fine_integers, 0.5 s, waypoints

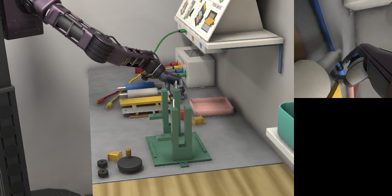R 483 -458 831, -17 -59 -79, 97 -25 -2, 14, tips 12 21 104, 12 58 105, 5 36 62, -8 34 56, -18 33 49. Base. Camera -583 -1791 1447, 53 78 -34, 81 -58 -5
48266,-45777,83143,20898,16366,-7427,1397,1209,2059,10400,1241,5797,10519,512,3634,6245,-834,3355,5578,-1821,3315,4939,0,0,0

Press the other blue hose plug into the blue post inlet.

48275,-45793,83028,20902,16393,-7430,436,1319,2622,10502,1321,4979,10566,503,3648,6269,-834,3355,5586,-1751,3318,4820,1,20,2
